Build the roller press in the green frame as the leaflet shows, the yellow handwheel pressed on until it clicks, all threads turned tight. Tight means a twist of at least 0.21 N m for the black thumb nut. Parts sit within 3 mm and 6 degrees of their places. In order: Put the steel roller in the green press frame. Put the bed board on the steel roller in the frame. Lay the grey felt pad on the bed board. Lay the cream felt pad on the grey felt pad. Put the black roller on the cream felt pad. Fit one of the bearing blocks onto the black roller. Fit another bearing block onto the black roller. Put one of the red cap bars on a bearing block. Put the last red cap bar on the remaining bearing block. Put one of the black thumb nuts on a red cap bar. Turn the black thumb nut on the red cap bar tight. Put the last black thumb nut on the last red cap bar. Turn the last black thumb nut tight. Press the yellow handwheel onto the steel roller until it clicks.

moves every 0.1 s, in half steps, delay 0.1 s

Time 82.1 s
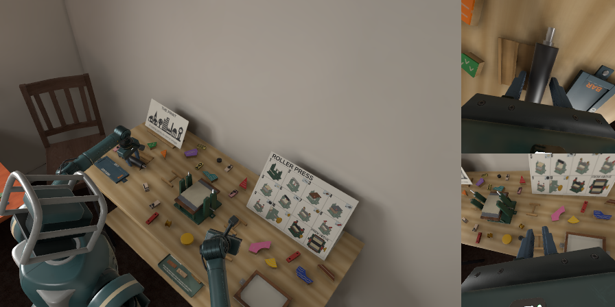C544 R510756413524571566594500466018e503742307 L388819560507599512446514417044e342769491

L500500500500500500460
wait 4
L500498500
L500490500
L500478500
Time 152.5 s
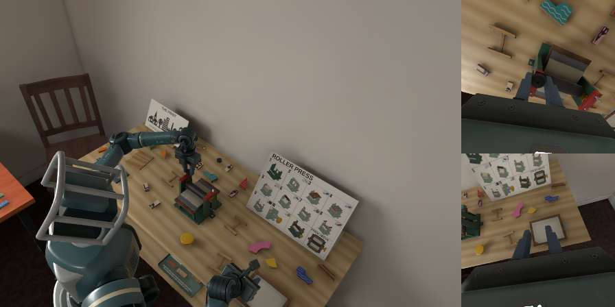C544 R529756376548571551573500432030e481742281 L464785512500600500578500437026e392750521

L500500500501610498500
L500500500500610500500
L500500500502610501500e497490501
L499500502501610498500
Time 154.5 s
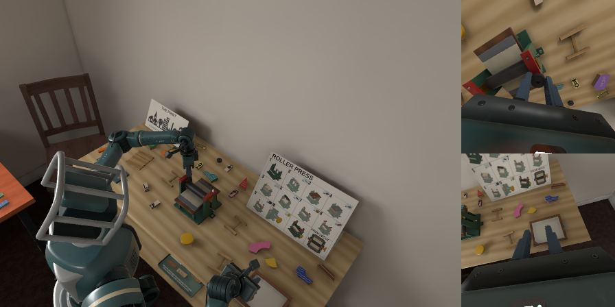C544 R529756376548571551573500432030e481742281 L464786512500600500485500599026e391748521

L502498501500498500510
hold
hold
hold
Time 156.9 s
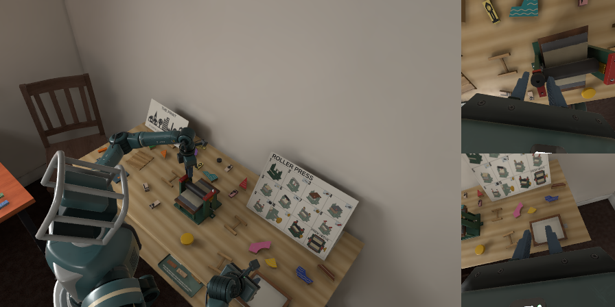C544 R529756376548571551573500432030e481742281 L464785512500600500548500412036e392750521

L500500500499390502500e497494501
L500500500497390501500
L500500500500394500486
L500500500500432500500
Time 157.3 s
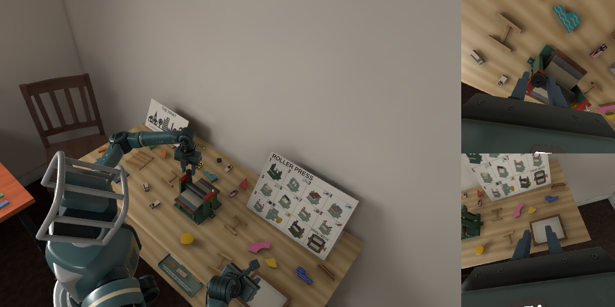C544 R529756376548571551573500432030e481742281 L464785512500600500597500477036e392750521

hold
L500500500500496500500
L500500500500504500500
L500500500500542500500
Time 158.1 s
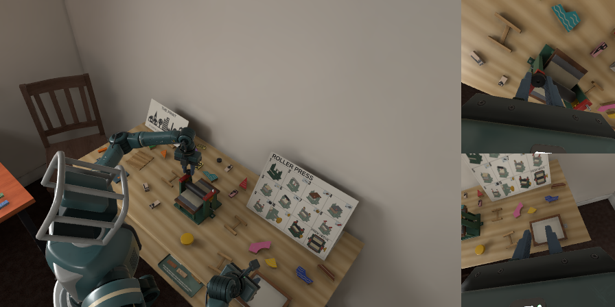C544 R529756376548571551573500432030e481742281 L464785512500600500590500455027e392750521

L500500500501610498500
L500500500501610498500
L500500500501610498500
L500500500500610500500
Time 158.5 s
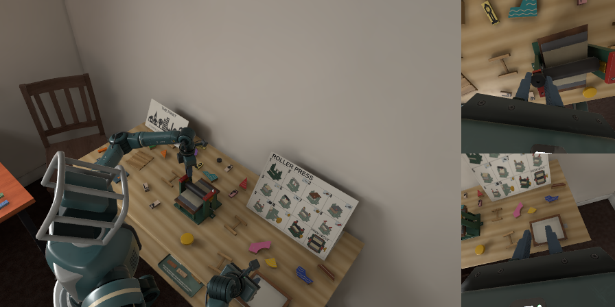C544 R529756376548571551573500432030e481742281 L464785512500600500526500403027e392750521

L500500500500610500500
L499500502501610498500e497490501
L499498502501610498500
L499498502503610499500
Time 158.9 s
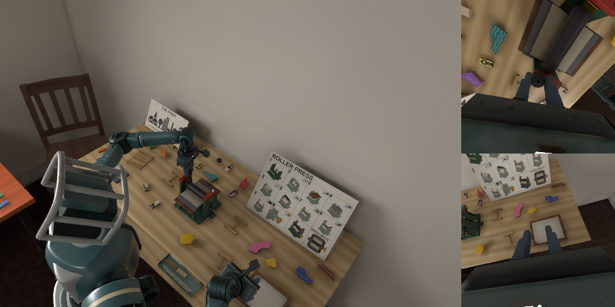C544 R529756376548571551573500432030e481742281 L464785512500600500445500416027e392749521

L499498502503610499500
L499498502501610498500
L499498502501612498500
L499498502501610498500
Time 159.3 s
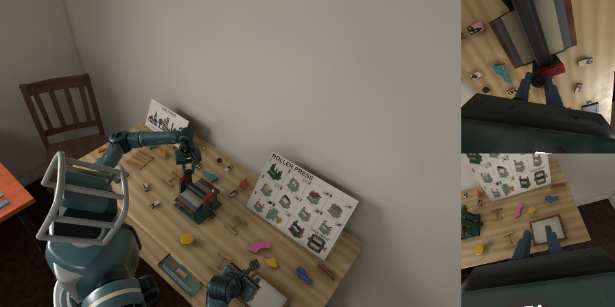C544 R529756376548571551573500432030e481742281 L464785512500600500401500485027e392749521

L499498502501610498500
L499498502501610498500
L501498503501610498500
L502498501501610498500
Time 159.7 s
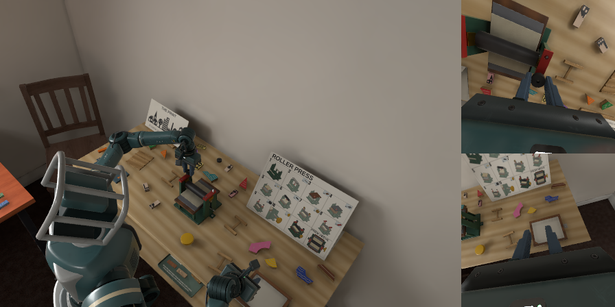C544 R529756376548571551573500432030e481742281 L464785512500600500423500564027e392749521

L502498501501604498500e497490501
L500498500501568498500
hold
hold
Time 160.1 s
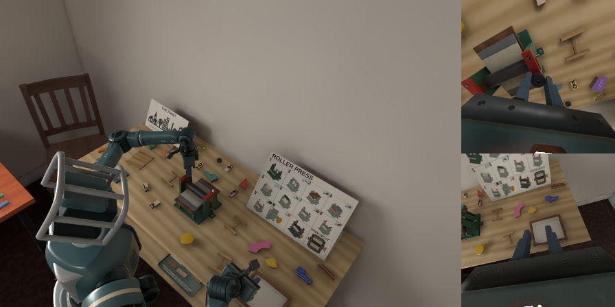C544 R529756376548571551573500432030e481742281 L464785512500600500483500599027e392748521

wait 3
L502496501
hold
hold
L500496500500500500510
L500496500500500500509
L500498500
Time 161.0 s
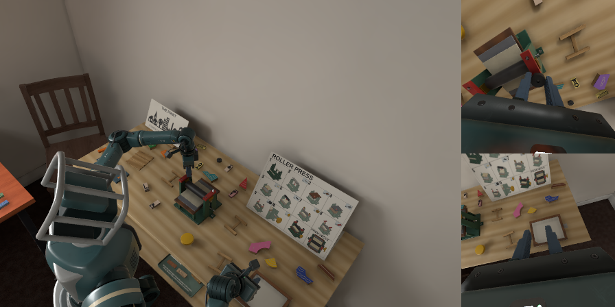C544 R529756376548571551573500432030e481742281 L464785512500600500484500599032e392748521

hold
L500500500500480500500
L500500500500436500500
L500502500500402500500
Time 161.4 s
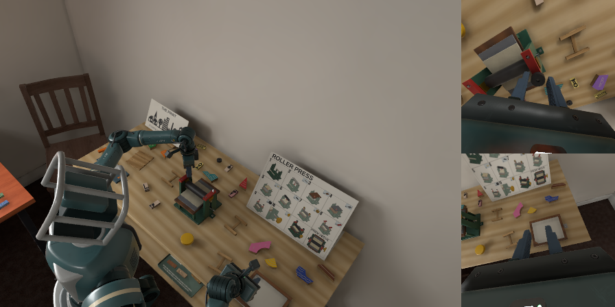C544 R529756376548571551573500432030e481742281 L464785512500600500478500598036e392748521

L500502500500392500500
L500500500499390502500
L500500500497390501500
L500500500498390499500
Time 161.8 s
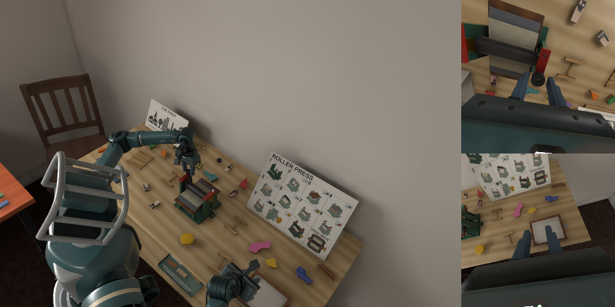C544 R529756376548571551573500432030e481742281 L464785512500600500416500554036e392749521

L500500500500390500500
L500500500500390500500
L500500500499390502500
L500500500499390502500
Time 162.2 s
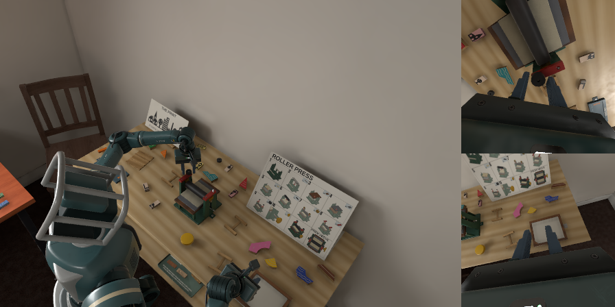C544 R529756376548571551573500432030e481742281 L464785512500600500404500473036e392749521

L500500500500390500500
L500500500500390500500
L500500500500390500500
L500500500499390502500e500496500
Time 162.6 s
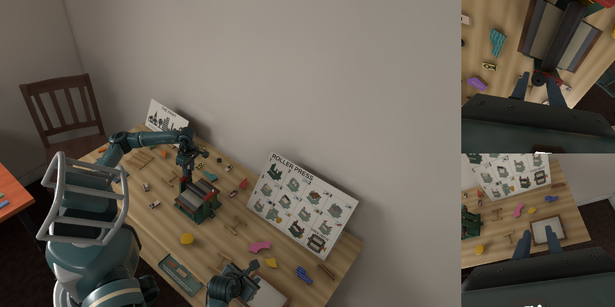C544 R529756376548571551573500432030e481742281 L464785512500600500456500410036e392750521

L500500500497390501500
L500500500500390500500
L500500500500390500500
L500500500500390500500
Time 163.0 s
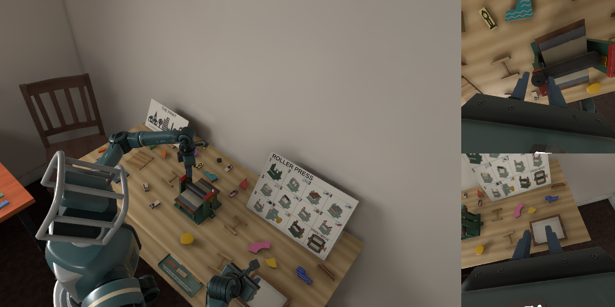C544 R529756376548571551573500432030e481742281 L464785512500600500537500407036e392750521

L500500500499390502500
L500500500499390502500
L500500500500390500500
L500500500500412500486
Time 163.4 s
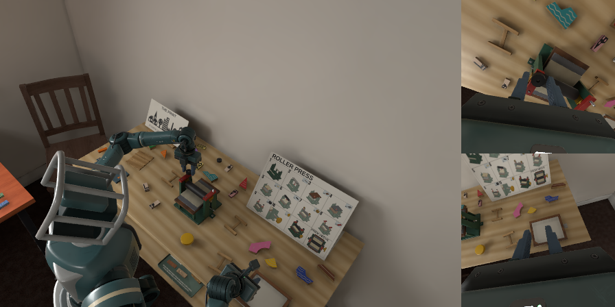C544 R529756376548571551573500432030e481742281 L464785512500600500594500466036e392750521

L500500500500456500500
L500500500500488500500
hold
L500500500500522500500
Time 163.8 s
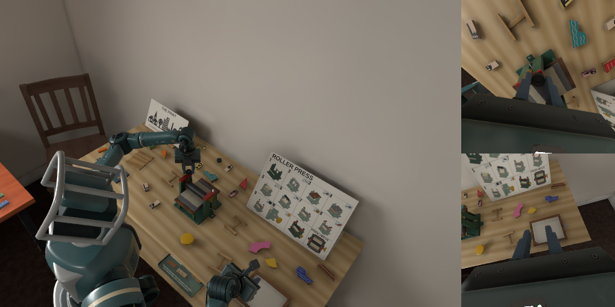C544 R529756376548571551573500432030e481742281 L464785512500600500600500506027e392751521

L500500500500566500500
L500500500500598500500
L500500500500608500500e497492501
L500500500501610498500
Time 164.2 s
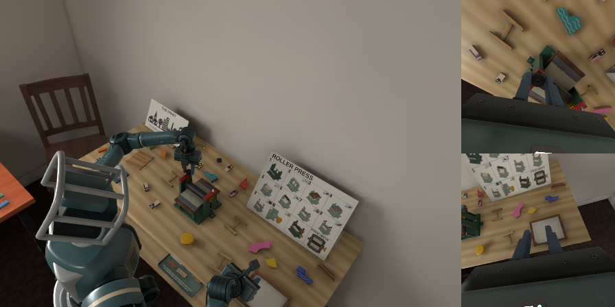C544 R529756376548571551573500432030e481742281 L464785512500600500593500463027e392751521

L500500500501610498500
L500500500501610498500
L500500500500610500500
L500500500500610500500
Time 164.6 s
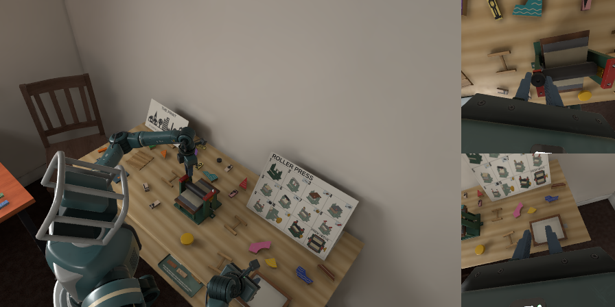C544 R529756376548571551573500432030e481742281 L464785512500600500535500406027e392750521

L500500500501610498500
L499500502501610498500
L499500502501612498500
L499500502501610498500
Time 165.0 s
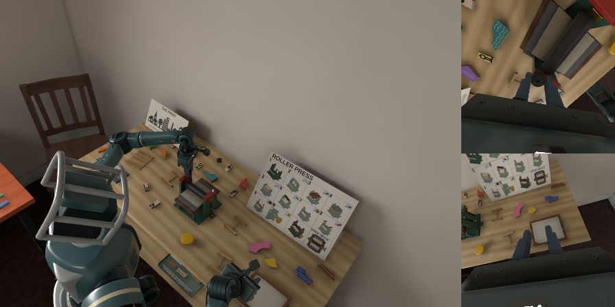C544 R529756376548571551573500432030e481742281 L464785512500600500454500411027e392750521

L499500502503610499500e497490501
L499500502503610499500
L499500502501610498500
L499500502501610498500
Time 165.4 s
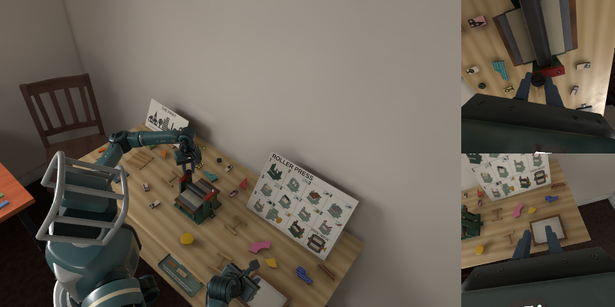C544 R529756376548571551573500432030e481742281 L464785512500600500403500476027e392749521

L499500502501610498500
L501500503501610498500
L501500503501610498500
L501500503501612496500
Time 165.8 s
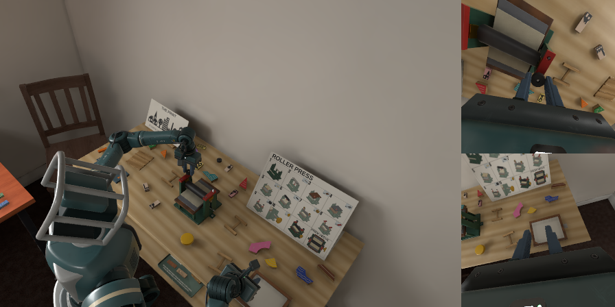C544 R529756376548571551573500432030e481742281 L464785512499600500417500556027e392749521

L501500503501610496500
L502500501501590498500
L502498501500546500500
hold
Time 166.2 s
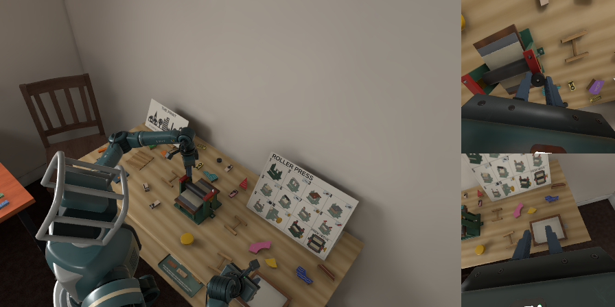C544 R529756376548571551573500432030e481742281 L464785512500600500480500598027e392749521

hold
L502498501501500498510
L502498501501500498509
hold
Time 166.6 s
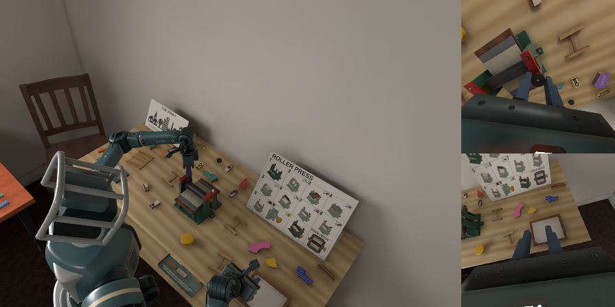C544 R529756376548571551573500432030e481742281 L464785512500600500486500599029e392749521

hold
L500502500500494500500
L500502500499456502500
L500500500499414502500
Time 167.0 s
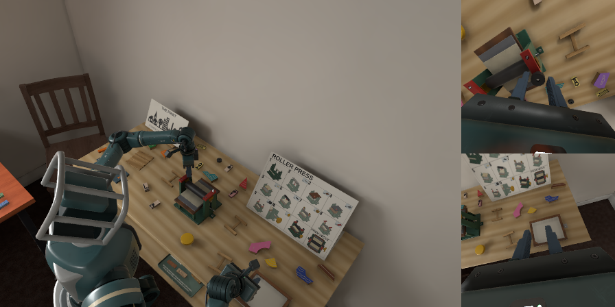C544 R529756376548571551573500432030e481742281 L464785512500600500484500599036e392749521

L500500500500394500500e500494500
L498500499500390500500
L498500499498390499500
L500500500498390499500
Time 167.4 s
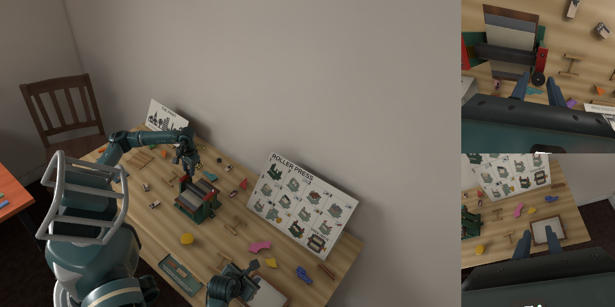C544 R529756376548571551573500432030e481741281 L464785512500600501422500562036e392748521

L500500500499390502500
L500500500499390502500
L500500500500390500500
L500500500500390500500
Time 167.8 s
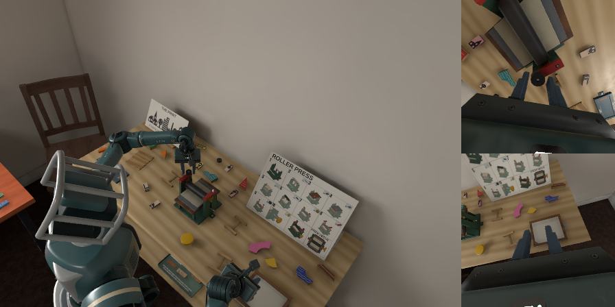C544 R529756376548571551573500432030e481741281 L464785512500600500401500483036e392749521

L500500500498390499500
L500500500498390499500
L500500500499390502500e502494501
L500500500499390502500
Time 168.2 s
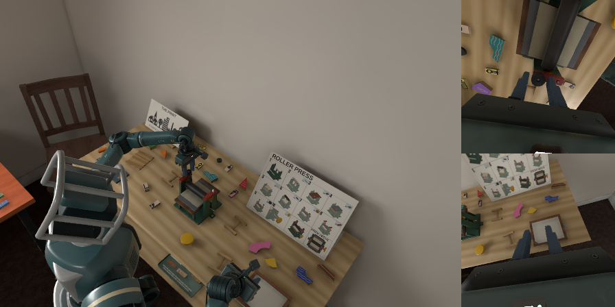C544 R529756376548571551573500432030e481741281 L464785512501600500447500415036e392750521

L500498500500388500500
L500500500500390500500
L500500500499390502500
L500500500499390502500
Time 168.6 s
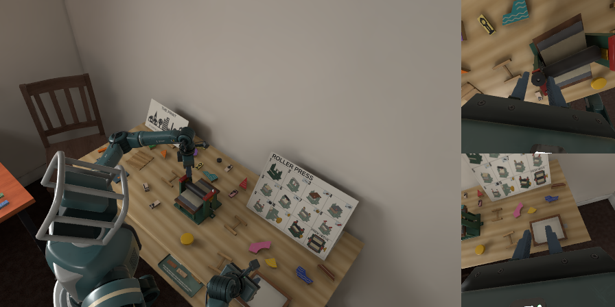C544 R529756376548571551573500432030e481742281 L464785512500600500528500404036e392749521

L500500500500390500500
L500500500500390500500
L500500500500390500500
L500500500498394499486
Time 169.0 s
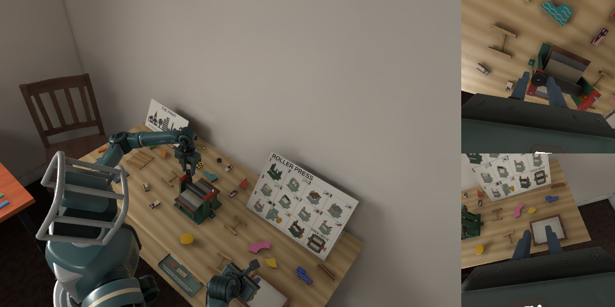C544 R529756376548571551573500432030e481742281 L464785512500600500590500456036e392750521

L500500500498432499500
L500500500499476502500
hold
L500500500500506500500
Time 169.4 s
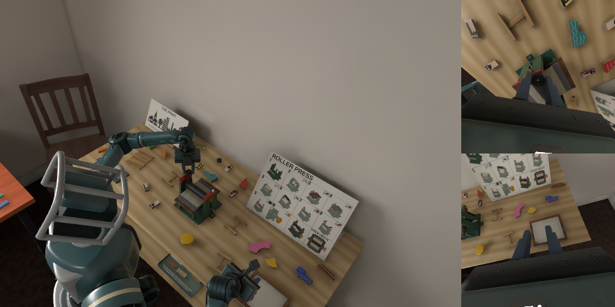C544 R529756376548571551573500432030e481742281 L464785512500600500600500507027e392751521

L500500500500542500500
L500500500500586500500
L500500500500606500500
L500500500501608498500e497490501
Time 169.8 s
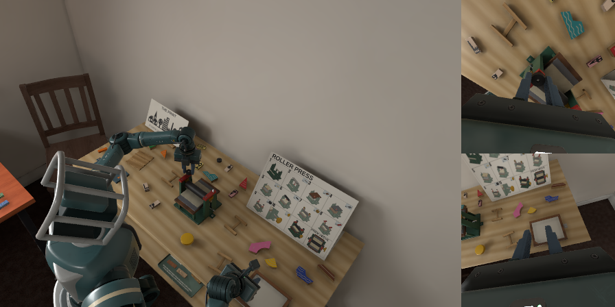C544 R529756376548571551573500432030e481742281 L464785512500600500597500474027e392751521

L500500500501610498500
L500500500501610498500
L500500500501610498500
L500500500501612498500
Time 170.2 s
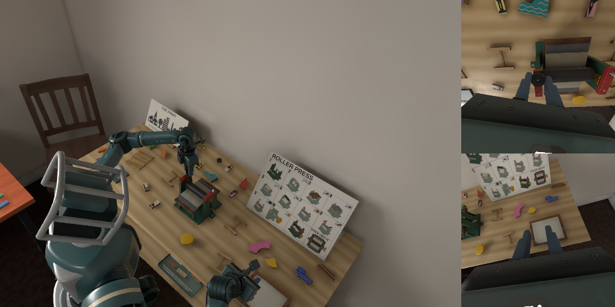C544 R529756376548571551573500432030e481742281 L464785512500600500546500411027e392749521

L500500500501612498500
L499500502501610498500
L499500502500610500500
L499500502502610501500
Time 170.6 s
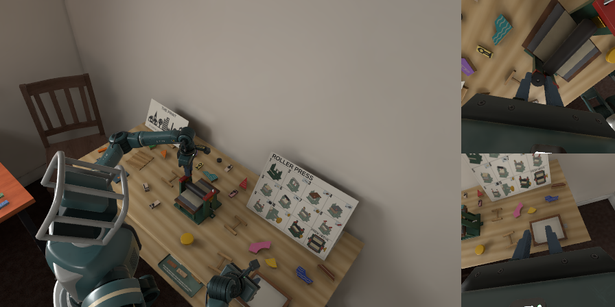C544 R529756376548571551573500432030e481742281 L464785512500600500464500407027e392750521

L499500502503610499500
L499500502501610498500
L499500502501610498500
L499500502503610499500e497490501
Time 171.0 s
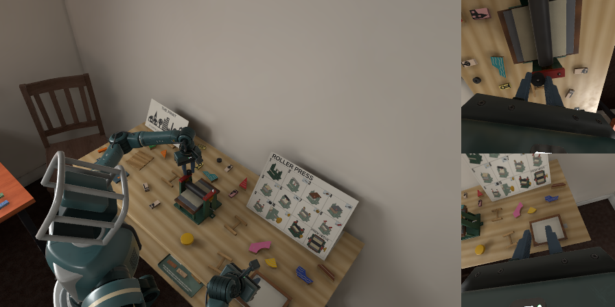C544 R529756376548571551573500432030e481742281 L464785512500600500406500465027e392750521

L499500502503610499500
L499500502501610498500
L501500503501610498500
L501500503501610498500
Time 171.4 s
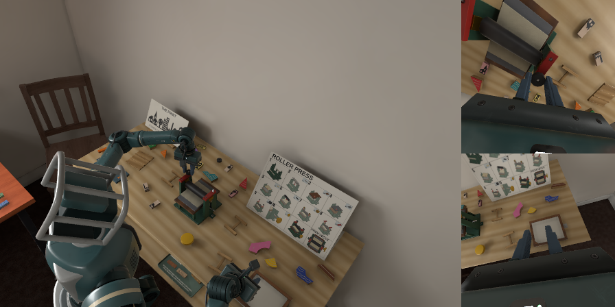C544 R529756376548571551573500432030e481742281 L464785512500600500411500546027e392749521

L501500503501610498500
L501500503501606498500
L502500501501568498500
L502500501501526498500
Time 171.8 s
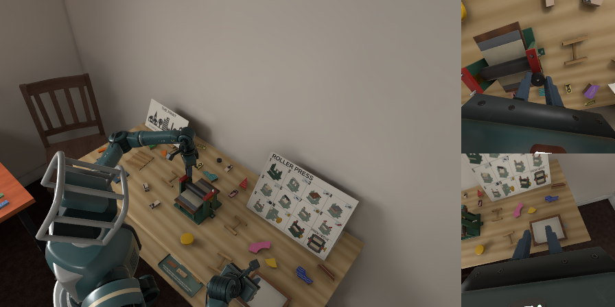C544 R529756376548571551573500432030e481742281 L464785512500600500474500597027e392749521

hold
hold
L502500501500498500510
L502500501500498500509
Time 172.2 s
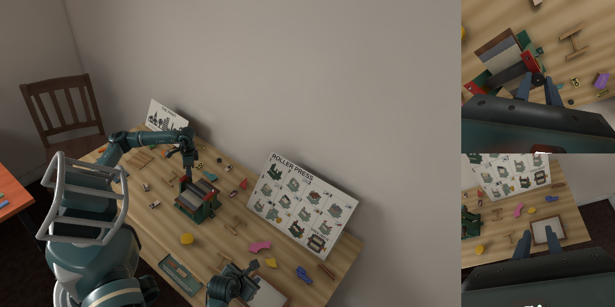C544 R529756376548571551573500432030e481742281 L464785512500600500485500599027e392749521

hold
hold
L500498500500496500500
L500500500500456500500
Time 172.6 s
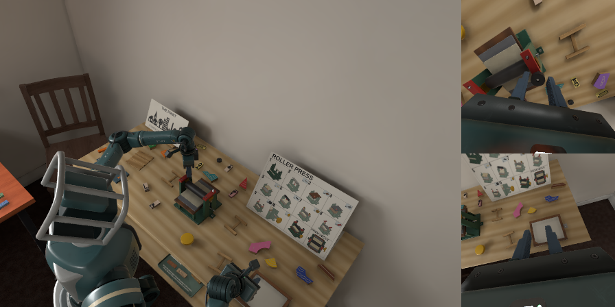C544 R529756376548571551573500432030e481742281 L464785512500600500485500599036e392749521

L500500500500412500500
L498500499499392502500
L500500500499386502500
L500500500500384500500e500496500
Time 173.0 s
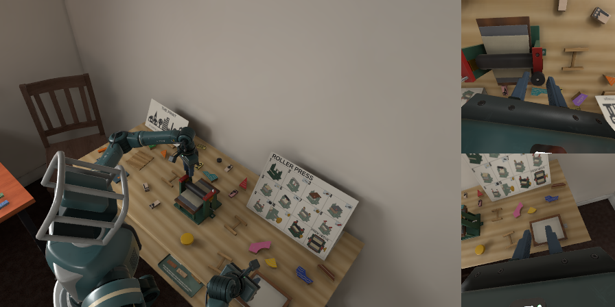C544 R529756376548571551573500432030e481742281 L464785512500600500435500576036e392749521

L500500500500384500500
L500500500498386499500
L500502500498386499500
L500500500499386502500
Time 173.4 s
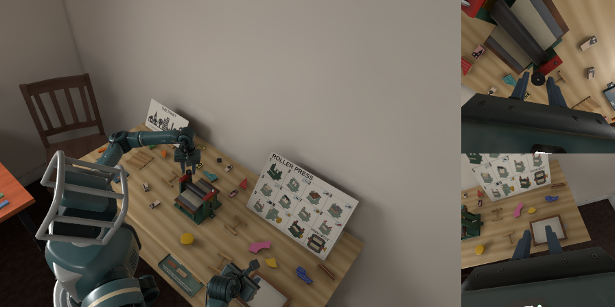C544 R529756376548571551573500432030e481741281 L464785512500600500400500499036e392749521

L500500500499386502500
L500500500500386500500
L500500500500386500500
L500500500500386500500e497494501
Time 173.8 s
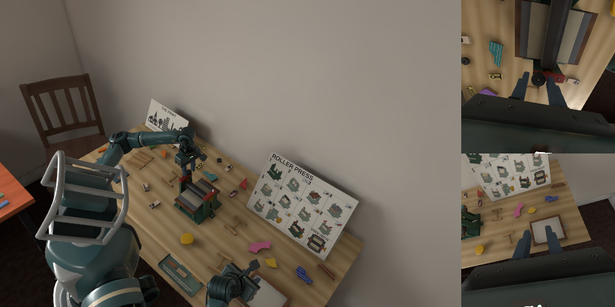C544 R529756376548571551573500432030e481741281 L464785512500600500436500423036e392750521

L500500500499386502500
L500498500497386501500
L500500500500386500500
L500500500500386500500
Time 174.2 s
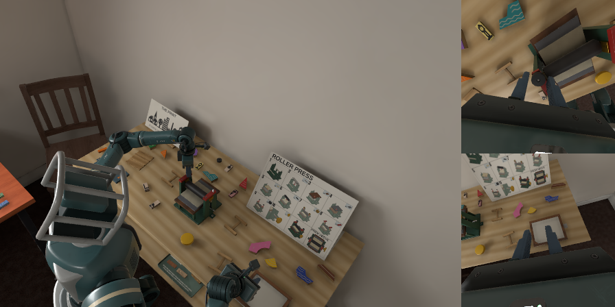C544 R529756376548571551573500432030e481742281 L464785512500600500518500402036e392749521

L500500500500386500500
L500500500499388502500
L500500500499386502500
L500500500500386500500
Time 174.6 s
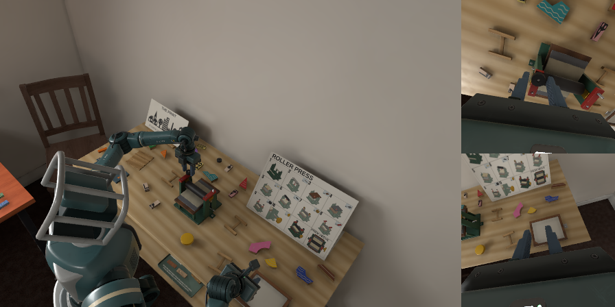C544 R529756376548571551573500432030e481742281 L464785512500600500587500450036e392750521

L500500500500386500500
L500500500498386499500
L500500500497390501486
L498500499499428502500
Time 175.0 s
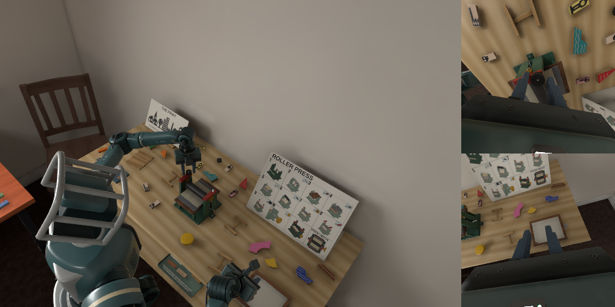C544 R529756376548571551573500432030e481742281 L464785512501600500594499534036e392751521

hold
L500500500500496500500
L500500500500506500500
L500500500500544500500
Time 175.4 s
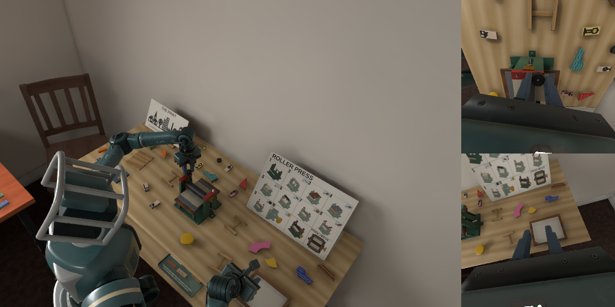C544 R529756376548571551573500432030e481742281 L464785512500600500578500562025e392751521

L500500500500588500500e497490501
L500500500501610498500
L500500500501614498500
L500500500501614498500
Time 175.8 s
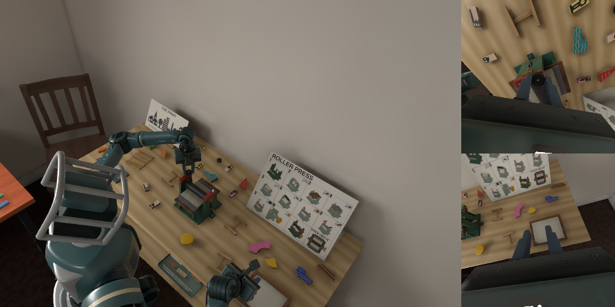C544 R529756376548571551573500432030e481742281 L464785512500600500599500511025e392750521

L500500500501614498500
L500500500501616498500
L500500500501616498500
L500500500501616498500
